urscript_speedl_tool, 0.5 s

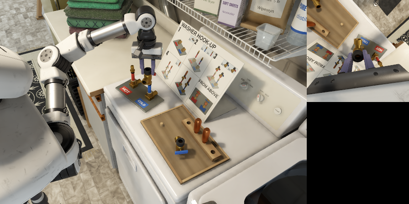R -23 601 796, 1 100 0, -99 1 11, 30. Base. Camera 1730, 0 70 72, 100 0 0

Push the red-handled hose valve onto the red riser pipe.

speedl(in_tool([-0.188, 0.133, -0.065, 0.01, 0.00, 0.67]), a=5)
rq_move(255)
set_base([0.000, 0.000, 0.000])
